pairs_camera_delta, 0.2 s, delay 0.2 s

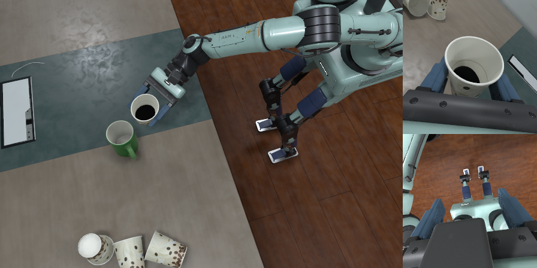R 142 -397 750, -1 44 90, -28 -86 42, 94. L -158 -56 870, -66 75 10, -75 -66 -1, 65. Camera 1662, 1 -44 -90

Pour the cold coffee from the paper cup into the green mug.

R: position x=+0 y=+0 z=+0 | L: position x=-72 y=-52 z=+14 rotation rx=+4.4 ry=+1.5 rz=+16.2 grip=-1
